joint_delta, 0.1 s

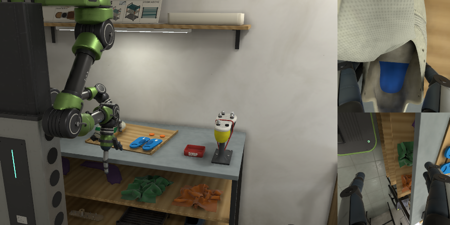R joints 0 -49 136 0 -105 0, 181 -221 861, 37 0 -93, 93 0 37, 126, tips 0 -75 146, 12 74 147, -12 74 147. L joints -17 25 65 39 -81 95, 601 -9 845, 7 -1 -100, -12 -99 0, 107, tips 0 63 145, 12 -62 147, -12 -62 147. Torso joints 685. Base. Camera -1059 -845 1498, 92 26 -29, 28 -96 1

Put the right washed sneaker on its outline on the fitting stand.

Rt500500500i500500500m500500500 L500499500500501500484t500489500i500509500m500510500 B500500500
